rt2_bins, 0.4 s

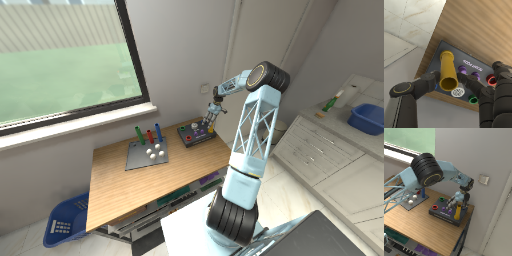R 716 -369 203, 5 8 -100, -43 90 6, 28, tips 0 -26 174, 30 99 175, 0 25 177, -30 100 175. Base. Camera 12 169 939, 65 -31 -69, -43 -90 0

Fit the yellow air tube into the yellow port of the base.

0 128 127 137 128 128 128 234 128 128 128 128 128 128 128 128 128 128 128 128 128 128 128
